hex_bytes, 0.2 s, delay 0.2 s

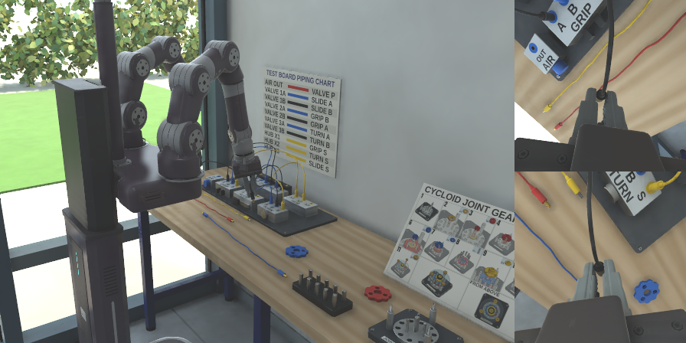R -15 622 1650, 17 98 11, 97 -19 13, 12. L -239 621 1969, 10 97 22, -36 24 -90, 12. Base. Camera 1517, 0 31 95, 100 -1 0

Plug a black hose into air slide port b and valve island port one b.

94B77A826849926844FF17BD6F284D7F990A73BFF9800800800
